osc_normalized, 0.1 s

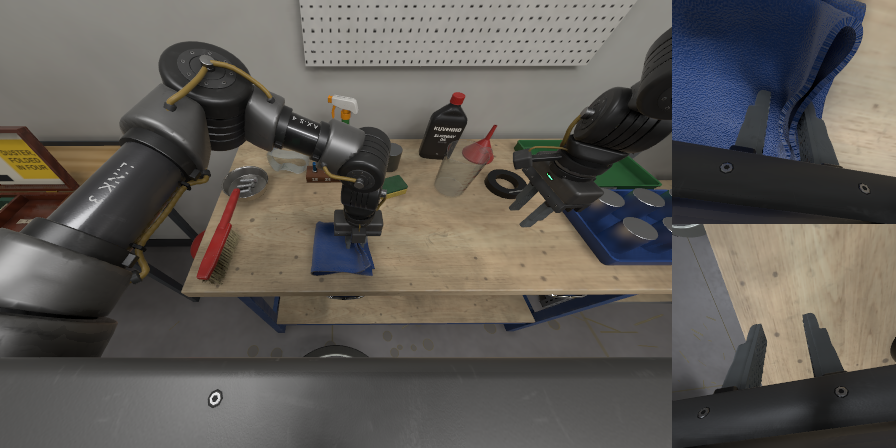R 419 -400 1083, 0 0 -100, 100 5 0, 35. L 433 -52 934, 0 0 -100, -1 -100 0, 26. Base. Head 0 54. Camera 123 0 1460, 58 0 -81, 0 -100 0

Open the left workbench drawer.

[0.000, 0.000, 0.000, 0.000, 0.000, 0.000, 0.35, 0.001, -0.001, 0.031, 0.000, 0.000, 0.000, 0.53, 0.000, 0.000, 0.000, 0.000, 0.000]
